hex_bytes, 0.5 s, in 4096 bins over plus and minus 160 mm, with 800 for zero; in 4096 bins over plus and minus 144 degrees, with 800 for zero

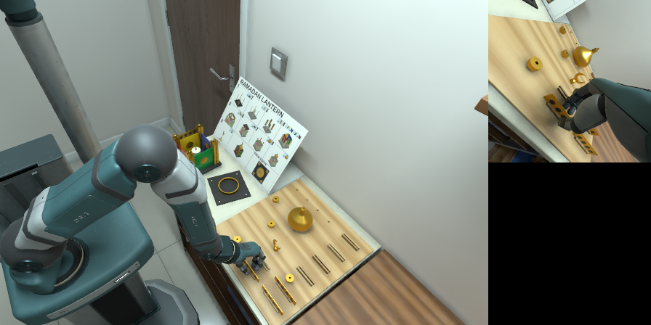R 47 910 390, 18 95 -26, 83 0 56, 16, tips 15 31 125, 24 62 125, 6 62 125. Base. Camera 943, 2 73 68, 100 -3 0

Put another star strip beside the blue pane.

80E800801800800800F2980085580A8017C28018017B87FE800800800
